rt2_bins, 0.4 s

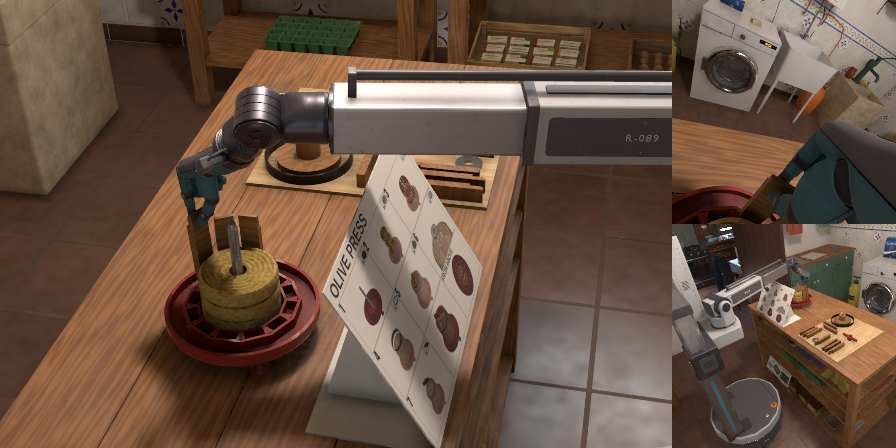R 872 152 190, 8 13 -99, 87 -49 0, 0, tips 16 41 122, 16 61 122, 7 32 71, -8 29 64, -17 30 57. Base. Camera 286 1400 1137, 23 -78 -58, -97 -25 -5

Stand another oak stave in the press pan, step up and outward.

0 125 130 121 128 128 128 255 128 128 128 128 128 128 128 128 128 128 128 128 128 128 128 128 128 128
